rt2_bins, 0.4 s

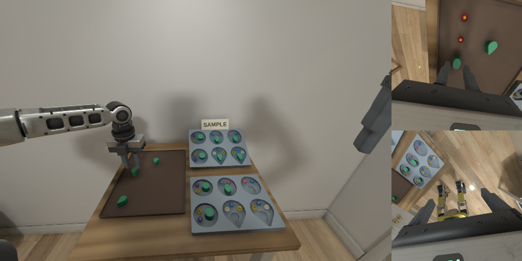R 344 -138 334, 0 0 -100, 0 -100 0, 110. L 391 436 51, 0 0 -100, 43 -90 0, 32. Base. Camera 121 40 430, 78 39 -49, 44 -90 0

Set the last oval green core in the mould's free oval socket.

0 128 128 128 128 128 128 0 128 128 115 128 128 128 181 128 128 128
